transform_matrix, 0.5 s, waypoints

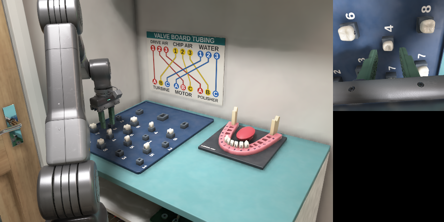R 492 348 70, 0 0 -100, -100 3 0, 36. Base. Camera -256 -512 595, 73 55 -40, 59 -81 -4
matrix: -0.026 -1.000 0.001 0.492 -1.000 0.026 -0.002 0.348 0.002 -0.001 -1.000 0.070; gripper: 0.036
base: 0.000 0.000 0.000

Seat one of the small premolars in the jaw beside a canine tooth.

matrix: -0.030 -1.000 0.000 0.493 -1.000 0.030 -0.003 0.346 0.003 0.000 -1.000 0.039
